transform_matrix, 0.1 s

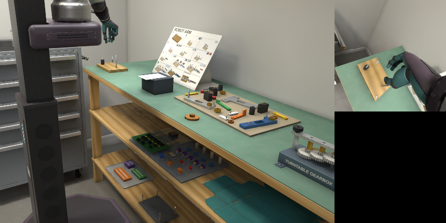R 438 544 1025, -1 2 -100, 84 55 1, 27, tips 15 26 124, 24 68 125, 6 68 125, -10 40 66, -21 39 60. Base. Camera -315 -1199 1301, 53 77 -36, 83 -55 4
matrix: -0.547 0.837 -0.005 0.438 0.837 0.546 0.020 0.544 0.020 0.007 -1.000 1.025; gripper: 0.027; thumb: 0.015 0.026 0.124; index: 0.024 0.068 0.125; middle: 0.006 0.068 0.125; ring: -0.010 0.040 0.066; little: -0.021 0.039 0.060
base: 0.000 0.000 0.000

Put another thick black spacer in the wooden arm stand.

matrix: -0.428 0.904 -0.004 0.453 0.903 0.428 0.020 0.471 0.019 0.005 -1.000 1.027; thumb: 0.016 0.025 0.124
